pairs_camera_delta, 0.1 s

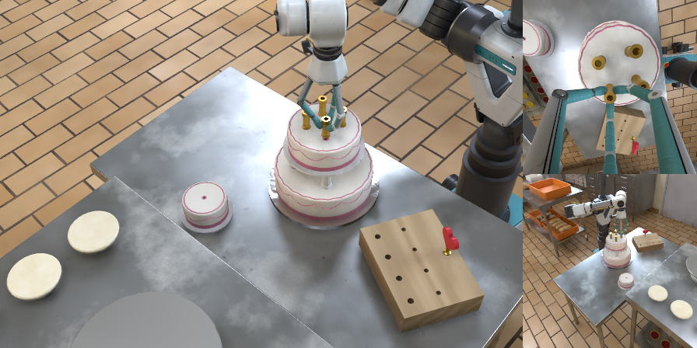R 148 -114 1479, 6 67 74, 100 -4 -5, 11, tips 0 -12 199, 10 6 200, -10 6 198. Base. Camera 1292, -6 -67 -74

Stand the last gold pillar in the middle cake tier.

position x=+1 y=+8 z=+8 grip=-11 thumb thumb_x=+0 thumb_y=+5 thumb_z=-1 index index_x=-7 index_y=-4 index_z=-2 middle middle_x=+5 middle_y=-4 middle_z=-2 | base forward=+0 left=+0 turn_left=+0.0
